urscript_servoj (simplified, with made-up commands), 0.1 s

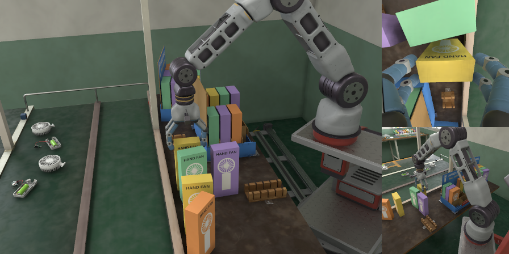R joints 32 32 97 0 51 7, 782 -301 186, 0 0 -100, 78 -62 0, 90, tips 18 -52 147, 18 53 147, -18 54 147, -18 -53 146. Torso joints 381. Base. Camera 1546 492 834, -62 -63 -47, -70 72 -4
servoj([0.5525, 0.5650, 1.6984, 0.0016, 0.8817, 0.1215])
rq_move(73)
set_thumb([0.018, -0.052, 0.147])
set_index([0.018, 0.053, 0.147])
set_middle([-0.018, 0.054, 0.147])
set_ring([-0.018, -0.053, 0.146])
set_torso([0.381])
set_base([0.000, 0.000, 0.0000])

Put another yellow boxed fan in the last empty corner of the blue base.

servoj([0.5528, 0.5765, 1.7053, 0.0015, 0.8605, 0.1210])
rq_move(84)
set_index([0.018, 0.049, 0.147])
set_middle([-0.018, 0.050, 0.147])
set_ring([-0.018, -0.048, 0.146])
set_base([0.000, 0.000, 0.0001])
